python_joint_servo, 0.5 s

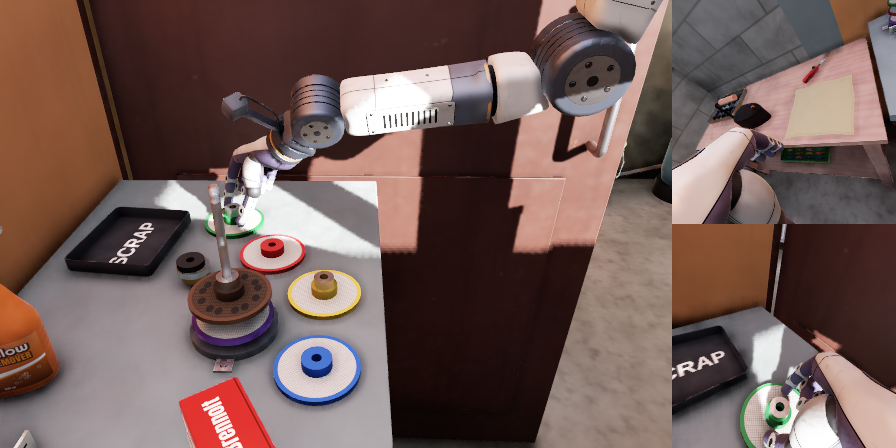R joints 1 12 33 75 -19 -46 81, 439 -601 25, 43 -4 -90, -8 -100 0, 28, tips 14 17 124, 15 77 125, 7 44 69, -10 41 60, -22 40 55. L joints 3 24 -16 125 10 -85 26, 466 208 216, 0 0 -100, -100 0 0, 96, tips 15 12 123, 21 -106 124, 4 -106 125, -13 -107 122, -28 -104 102. Torso joints 894. Base. Camera 663 61 410, -45 -73 -52, -85 53 -1
right.servo_j([0.026, 0.204, 0.580, 1.306, -0.340, -0.811, 1.414])
right.gripper.move(0.028)
right.move_thumb(0.014, 0.017, 0.124)
right.move_index(0.015, 0.077, 0.125)
right.move_middle(0.007, 0.044, 0.069)
right.move_ring(-0.010, 0.041, 0.060)
right.move_little(-0.022, 0.040, 0.055)
left.servo_j([0.053, 0.427, -0.278, 2.186, 0.178, -1.491, 0.461])
left.gripper.move(0.096)
left.move_thumb(0.015, 0.012, 0.123)
left.move_index(0.021, -0.106, 0.124)
left.move_middle(0.004, -0.106, 0.125)
left.move_ring(-0.013, -0.107, 0.122)
left.move_little(-0.028, -0.104, 0.102)
torso.move(0.894)
base.move(0.000, 0.000, 0.000)

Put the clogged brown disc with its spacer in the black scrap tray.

right.servo_j([-0.058, 0.242, 0.557, 1.560, -0.146, -0.959, 1.228])
right.move_thumb(0.015, 0.018, 0.124)
right.move_index(0.015, 0.076, 0.125)
right.move_middle(0.007, 0.043, 0.074)
right.move_ring(-0.010, 0.041, 0.065)
right.move_little(-0.022, 0.040, 0.059)
left.servo_j([0.054, 0.427, -0.278, 2.185, 0.179, -1.491, 0.460])
